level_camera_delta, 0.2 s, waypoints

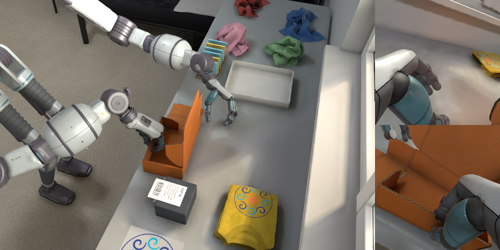R -132 1062 827, 0 100 0, 95 0 -30, 0, tips 21 46 153, 30 63 153, 5 64 154. L 124 1062 959, -21 64 -74, -96 0 28, 52, tips 21 -22 153, 30 -94 154, 6 -94 154. Base. Camera 1830, 0 75 66, 100 0 0

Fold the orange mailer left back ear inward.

R499505500500500500501t500519493i499491497m501491495 L474503492500499499500t500500500i500500500m500500500 B500500500
